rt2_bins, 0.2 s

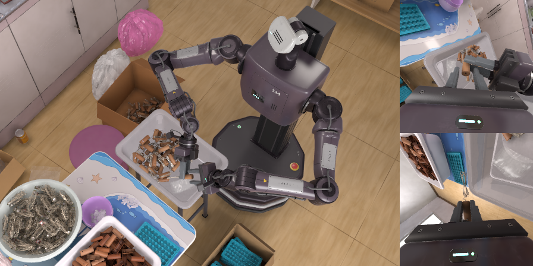R 543 -71 213, 60 40 -69, -76 3 -65, 17. L 533 -37 232, 12 -71 -70, -50 -65 57, 34. Camera 1114 387 1842, -40 -28 -87, -64 77 5

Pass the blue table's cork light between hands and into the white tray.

0 128 128 128 128 128 128 228 128 126 126 128 128 128 177
